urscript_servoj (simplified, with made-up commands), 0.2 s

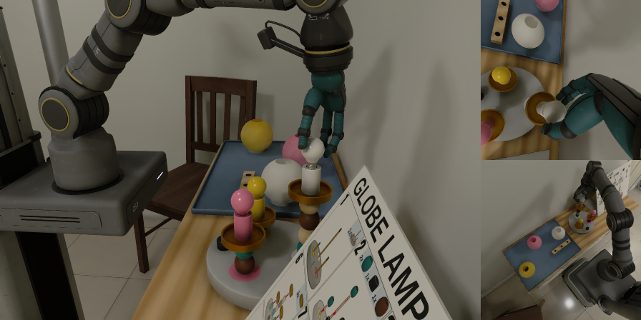R joints 11 38 -16 58 21 83 -77, 525 -152 229, -27 -34 -90, 57 70 -44, 44, tips 12 11 104, 18 67 105, 4 68 105. Torso joints 505. Base. Camera 479 -659 410, -12 92 -38, 99 12 -3
servoj([0.1937, 0.6578, -0.2828, 1.0065, 0.3617, 1.4486, -1.3453])
rq_move(116)
set_thumb([0.012, 0.011, 0.104])
set_index([0.018, 0.067, 0.105])
set_middle([0.004, 0.068, 0.105])
set_torso([0.505])
set_base([0.000, 0.000, 0.0000])

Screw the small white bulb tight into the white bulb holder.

servoj([0.2200, 0.6864, -0.2317, 0.9527, 0.3367, 1.5574, -1.8062])
rq_move(117)
